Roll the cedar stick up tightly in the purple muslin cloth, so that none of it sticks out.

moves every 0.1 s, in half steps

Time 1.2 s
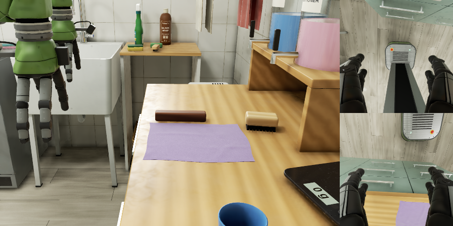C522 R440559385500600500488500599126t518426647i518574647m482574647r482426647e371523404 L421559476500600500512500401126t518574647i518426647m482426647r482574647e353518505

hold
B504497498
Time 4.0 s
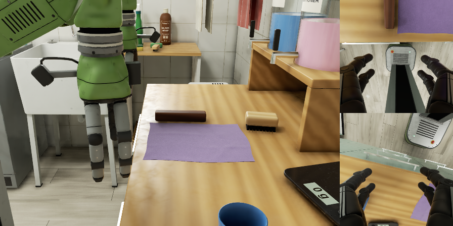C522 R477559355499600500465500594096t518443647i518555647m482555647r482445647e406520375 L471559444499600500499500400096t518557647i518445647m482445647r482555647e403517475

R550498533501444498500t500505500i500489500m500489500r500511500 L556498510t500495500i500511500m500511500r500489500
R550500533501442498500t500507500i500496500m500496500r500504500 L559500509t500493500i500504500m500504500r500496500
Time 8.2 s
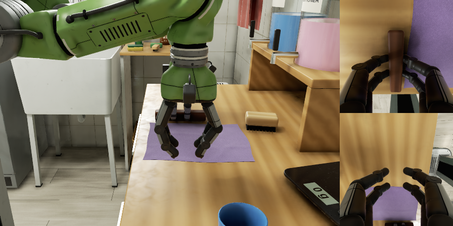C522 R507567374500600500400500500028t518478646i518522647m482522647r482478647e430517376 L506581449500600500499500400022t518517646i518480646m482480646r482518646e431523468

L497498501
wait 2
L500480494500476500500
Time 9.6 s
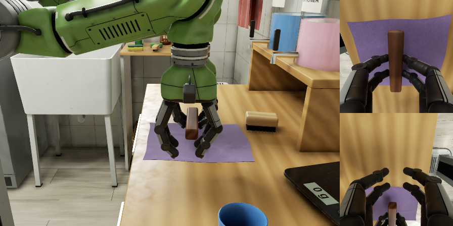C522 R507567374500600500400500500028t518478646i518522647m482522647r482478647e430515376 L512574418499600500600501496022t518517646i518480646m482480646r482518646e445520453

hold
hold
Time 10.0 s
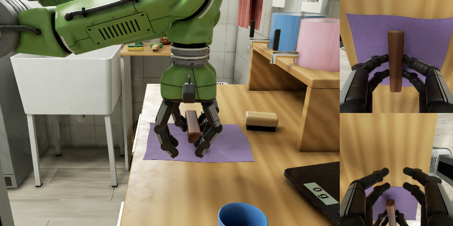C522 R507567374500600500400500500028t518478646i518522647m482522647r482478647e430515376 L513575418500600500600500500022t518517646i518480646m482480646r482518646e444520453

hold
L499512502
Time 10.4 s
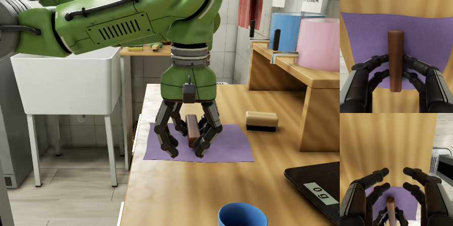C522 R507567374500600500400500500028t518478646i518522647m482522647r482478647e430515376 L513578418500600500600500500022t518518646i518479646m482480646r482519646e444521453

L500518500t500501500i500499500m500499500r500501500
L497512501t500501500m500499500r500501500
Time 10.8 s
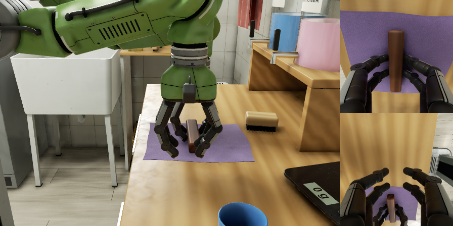C522 R507567374500600500400500500028t518478646i518522647m482522647r482478647e430515376 L513581418500600500600500500027t518520647i518477647m482478647r482521646e444522453

L497498501t500506500i500495500m500495500r500505500
Lt500509500i500492500m500492500r500509500
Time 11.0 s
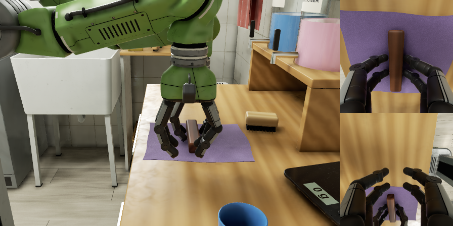C522 R507567374500600500400500500028t518478646i518522647m482522647r482478647e430515376 L513581418500600500600500500030t518522647i518476647m482476647r482522646e444522453

Li500494500m500494500
Li500497500
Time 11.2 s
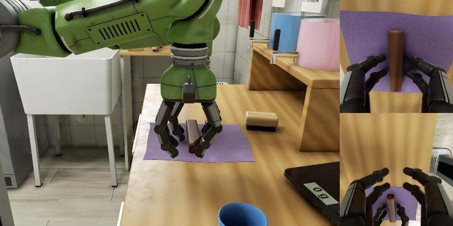C522 R507567374500600500400500500028t518478646i518522647m482522647r482478647e430515376 L513581418500600500600500500043t518529647i518470647m482471647r482529646e444522453

R496498505 L497496503
R487500519 L494480504
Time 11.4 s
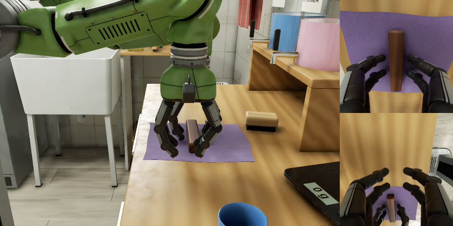C522 R506567375500600500400500500028t518478646i518522647m482522647r482478647e430515376 L513580418500600500600500500043t518529647i518470647m482470647r482530646e444522454

R478502537 L488462509
R470502549 L474454520
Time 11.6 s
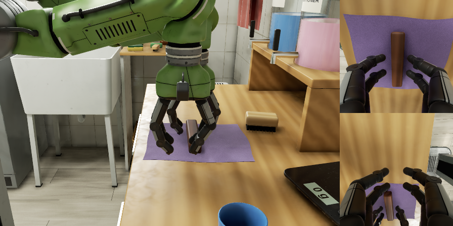C522 R505567378500600500400500500028t518478646i518522647m482522647r482478647e428516377 L512577418501600500600499500043t518529647i518470647m482470647r482530646e443521454

R464504557 L457458531499500502500t500497500i500503500m500503500r500498500
R462510563502500501500 L447472540t500495500i500505500m500505500r500495500
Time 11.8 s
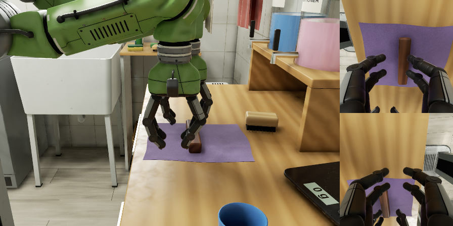C522 R500568385501600499400501500028t518478646i518522647m482522647r482478647e424517378 L506571422501600499600499500041t518528647i518471647m482472647r482529646e439522456

R462516563 L441488545t500495500i500505500m500505500
R464524559 L439508544t500495500i500505500m500505500r500496500
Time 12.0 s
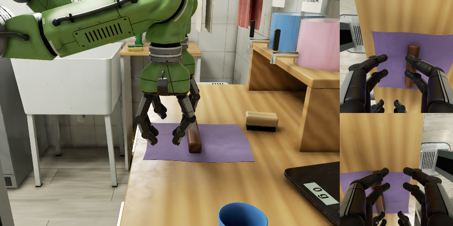C522 R496570392500600500400500500028t518478646i518522647m482522647r482478647e421519379 L500570427501600499600499500034t518525647i518475647m482475647r482526646e433524460

R467530556 L443524541i500504500m500504500r500496500
R473536545 L454538534t500495499i500507498m500507498r500494499
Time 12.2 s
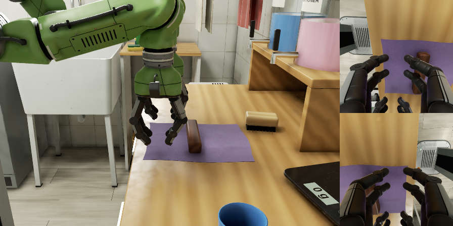C522 R492574398500600500400500500028t518478646i518522647m482522647r482478647e418521380 L494574431500600499600500500029t518522647i518477647m482477647r482524646e427527464

R480542531 L468544524t500499500i500502500m500501500r500499500
R488538517 L483540513r500499500
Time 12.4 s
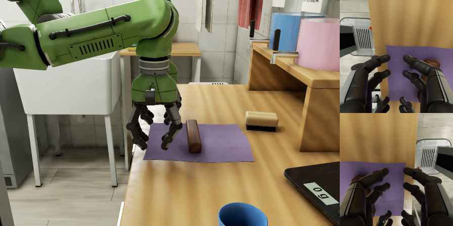C522 R491578400500600500400500500028t518478646i518522647m482522647r482478647e417523381 L491578433500600499600500500024t518520646i518480646m482480646r482522646e423529466

R495530509 L492532505i500498501m500498501
R497522503 L496522501t500501500
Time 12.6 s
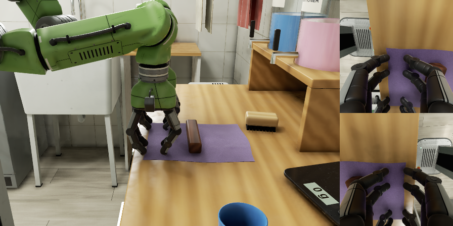C522 R490582402500600500400500500028t518478646i518522647m482522647r482478647e416524381 L490582434500600500600500500027t518521647i518478647m482478647r482522646e422530466

R498514499 L498514499
R498506499
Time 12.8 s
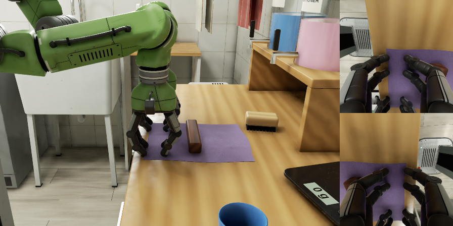C522 R490582402500600500400500500028t518478646i518522647m482522647r482478647e416524381 L491582434500600500600500500027t518521646i518478646m482478647r482522646e422531466

L496506501
hold
hold
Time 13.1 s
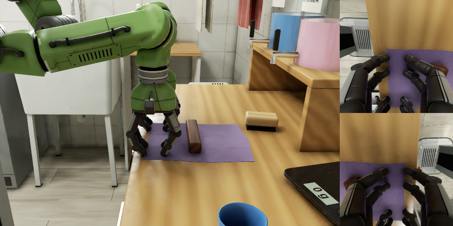C522 R490582402500600500400500500028t518478646i518522647m482522647r482478646e416524381 L491582434500600500600500500027t518522646i518479646m482478646r482522646e422531466

R500504500t500505500i500495500m500495500r500505500 L499506502t500496500i500504500m500505500r500496500
R503504499 L502506501
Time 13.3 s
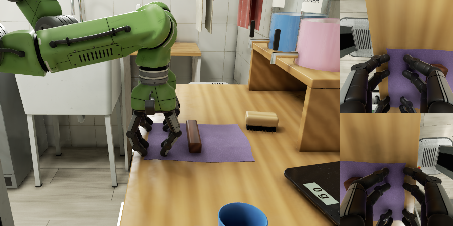C522 R491582402500600500400500500024t518480646i518520647m482520647r482480647e417524381 L491582434500600500600500500024t518520646i518480646m482480647r482521646e422531466

R504504499i500495500m500495500r500505500 L504506501t500496500
R504504499t500505500i500495500m500495500r500505500 L506506502t500496500i500504500m500505500r500496500
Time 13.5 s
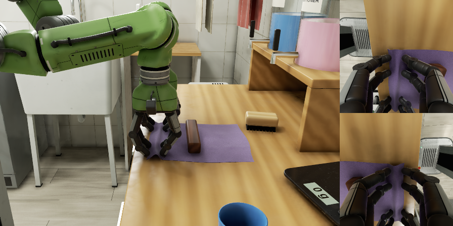C522 R491582402500600500400500500019t518483646i518518647m482518647r482483646e417524381 L491582434500600500600500500019t518518646i518482646m482482646r482519646e422531466

R505502498i500495500m500495500r500504500 L506506502t500496501i500503501r500496501
R507504498t500504500i500495500m500495500r500504500 L504506501t500497501i500503501m500504500
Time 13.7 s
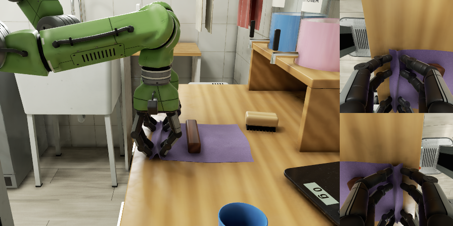C522 R492582402500600500400500500014t518486646i518516647m482515647r482485646e418524381 L492582434500600500600500500014t518515646i518484646m482484646r482516646e423530466

R506504500t500504500i500495500m500495500r500504500 L504506501t500496500i500503500m500505500r500496500
R504502499t500504500i500495500m500495500r500504500 L504506501t500496500i500504500m500505500r500496500
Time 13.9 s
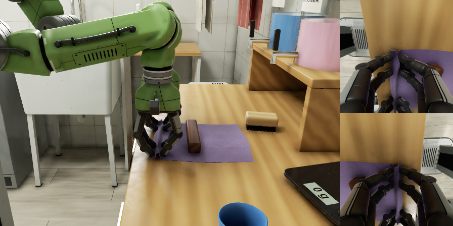C522 R493582402500600500400500500009t518488646i518513647m482513647r482488646e419524381 L493582434500600500600500500010t518512646i518486646m482486646r482513646e423530466

R504502499t500504500i500495500m500495500r500504500 L504506501t500496500i500504500m500505500r500496500
R504502499t500504500i500495500m500495500r500504500 L504506501t500496501m500505500r500496501
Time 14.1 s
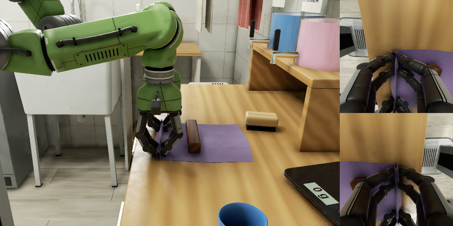C522 R493582402500600500400500500002t518491646i518510647m482509647r482491646e419524381 L494582434500600500600500500004t518509646i518489646m482490646r482510646e424530466

R504502499t500504500i500495500m500495500r500504500 L504506501t500496501i500503501m500505500r500496501
R503500499t500504500i500495500m500495500r500504500 L502504501t500496500i500504500m500505500r500496500
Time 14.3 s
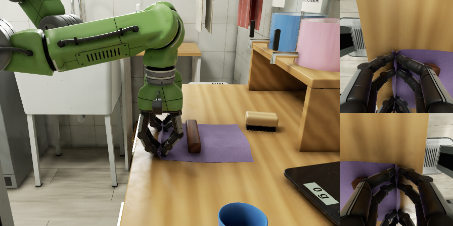C522 R494582402500600500400500500000t518493647i518509647m482508647r482492647e420524381 L494582434500600500600500500001t518506647i518489647m482492647r482508647e425530465

R500490500t500505500i500494500m500494500r500505500 L497494501t500495500i500504500m500505500r500495500
R498480499i500493499m500493499r500506500 L497484501t500495500i500505500m500506500r500494500
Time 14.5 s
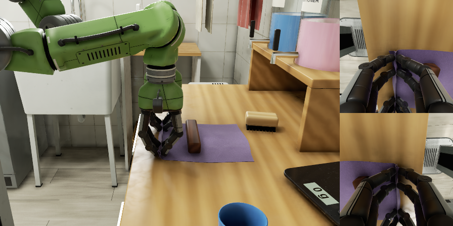C522 R494581402500600500400500500000t518493648i518508648m482507648r482492648e420524381 L494582434500600500600500500000t518505647i518490647m482492648r482508648e425530465

R498484499i500497499m500493499r500507499 L500482500t500494500i500506500m500507499r500493499
Rt500504498i500494498m500494498r500505498 Li500507499m500508498r500492498
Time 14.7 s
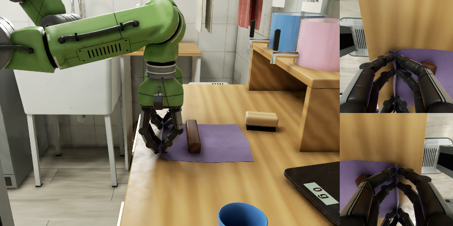C522 R494580401500600500400500500000t518493648i518508648m482507649r482492649e420523381 L495580434500600500600500500000t518505649i518489648m482492649r482508649e425529465

Rt500511495i500485493m500484492r500514493 L496498501t500495498i500505498m500507497r500493497
Rt500517491i500475487m500476486r500523487 Lt500488494i500515493m500517492r500483492
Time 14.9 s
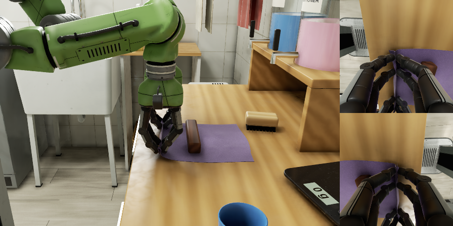C522 R494580401500600500400500500000t518493648i518508648m482507649r482492648e420523381 L494580434500600500600500500000t518505649i518489649m482492649r482508649e425529465

Rt500521489i500470483m500470482r500529483 Lt500482490i500524487m500526486r500474486
Lt500479488i500530484m500532482r500469482
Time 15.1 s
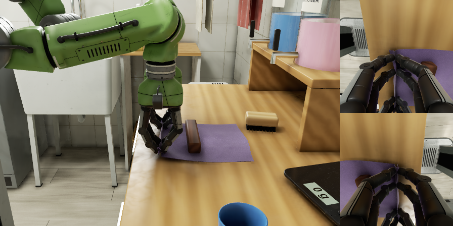C522 R494580401500600500400500500000t518493648i518508648m482507648r482492648e420523381 L494580434500600500600500500000t519504648i518489648m482492649r482507649e425529465

R498498499 Lt500479488
hold
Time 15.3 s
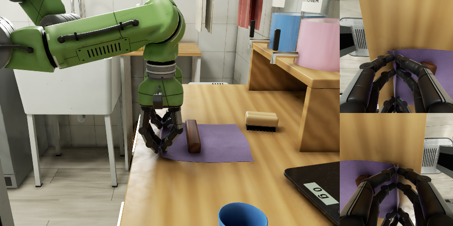C522 R494580401500600500400500500000t518493648i518507648m482507648r482492648e420523381 L494580434500600500600500500000t518504648i518490648m482492649r482507648e425529465

Lm500531482
hold
hold
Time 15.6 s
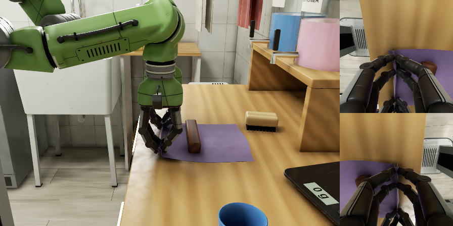C522 R494580401500600500400500500000t518493648i518507648m482507648r482492648e420523381 L494580434500600500600500500000t518504648i518490648m482492649r482507648e425529465

R496500501 L495498502
R491500501 L491498501
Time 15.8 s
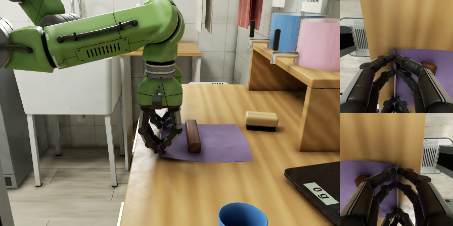C522 R494580401500600500400500500000t518493648i518507648m482507648r482492648e419523381 L494580434500600500600500500000t518504648i518490648m482492649r482507648e425529465

R485498501 L485500501
R479498499 L478500501
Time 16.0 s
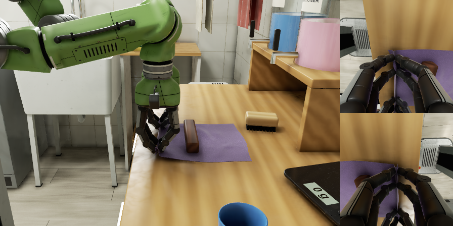C522 R492580401500600500400500500000t518493648i518507648m482507648r482492648e418523381 L492580434500600500600500500000t518504648i518490648m482492649r482507648e423530466

R475500499 L474498501
R474500501 L474498501
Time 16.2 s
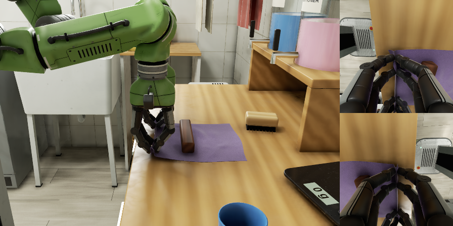C522 R489580401500600500400500500000t518493648i518507648m482507648r482492648e416524380 L489580434500600500600500500000t518504648i518490648m482492649r482507648e421530467

R478498501 L478500501
R483498500 L485500501
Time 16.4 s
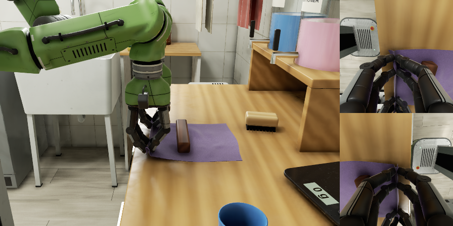C522 R487579401500600500400500500000t518493648i518507648m482507648r482492648e414524380 L487580434500600500600500500000t518504648i518490648m482492649r482507648e419531467

R489500500 L489500500
hold
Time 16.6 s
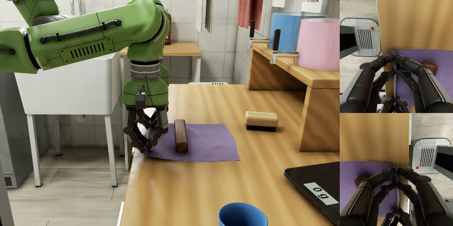C522 R486580401500600500400500500000t518493648i518507648m482507648r482492648e413524380 L487580434500600500600500500000t518504648i518490648m482492649r482507648e418531468

hold
hold
hold
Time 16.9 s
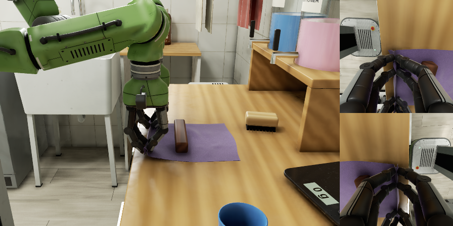C522 R486580401500600500400500500000t518493648i518507648m482507648r482492648e413524380 L487580434500600500600500500000t518504648i518490648m482492649r482507648e418531468

R518472498500496500500 L516474502500498500500
R541448498500494500500 L538450501500496500500
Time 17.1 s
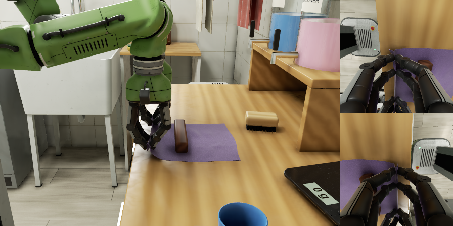C522 R488577401500600500400500499000t518493648i518507648m482507648r482492648e414523380 L488578434500600500600500501000t518503648i518490648m482492649r482507648e420530467

R560446498 L558450500
R572460501 L568462499
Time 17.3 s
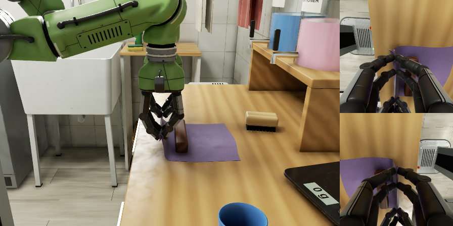C522 R497570401500600500400500498000t518493648i518507648m482507648r482492648e421520382 L496571434500600500600500502000t518503648i518490648m482492649r482507648e426527465

R576482502 L571482503
R570502500 L568502501
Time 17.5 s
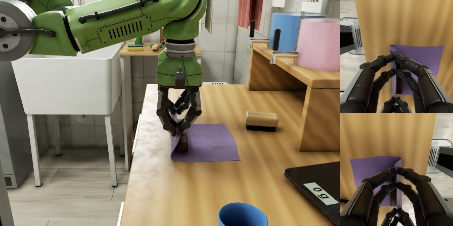C522 R505570402499600500400499498000t518493648i518507648m482507648r482492648e429518383 L504570434499600500600501502000t518503648i518490648m482492649r482507648e433524463

R555518501 L552516502501500498500
R538530501 L536526500
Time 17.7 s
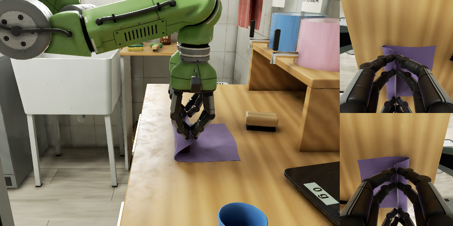C522 R511572402499600500400499498000t518493648i518507648m482507648r482492648e435517384 L510573434499600500600501502000t518503648i518490648m482492649r482507648e438523462

R521530501 L517526500
R508522501i500471484m500471483r500528484 L506520500t500480489i500529484r500470483
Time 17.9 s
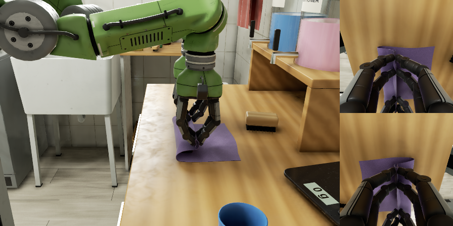C522 R513575402499600500400499498000t518493648i518507648m482507648r482492648e438518385 L512575434499600500600501502000t518503648i518490648m482492649r482507648e440523461

R503510499t500512492i500481489m500481488r500519489 L504512501t500489492i500520489m500521488r500480488
R503504499t500497497i500500496m500500496r500501496 L503506503t500505497i500503496m500501495r500499496
